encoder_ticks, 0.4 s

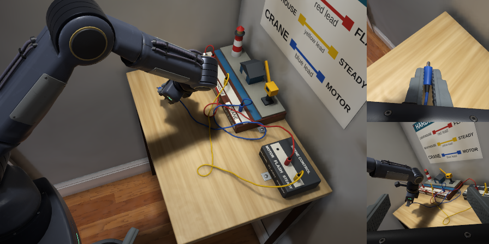R joints 13 -12 0 144 97 54 56, 366 -107 1136, 66 75 -7, 69 -64 -34, 110. L joints -3 54 -20 76 -45 74 -32, 496 410 875, -33 59 -74, 76 62 16, 11. Torso joints 501. Camera 363 -184 1545, 18 55 -81, 94 -34 -2
2194,1917,2053,3690,3153,2667,2688,110,2012,2659,1819,2912,1535,2886,1680,11,501

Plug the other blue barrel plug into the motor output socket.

2194,1918,2053,3690,3153,2667,2689,110,1837,2580,1780,3024,1467,2733,2023,0,501
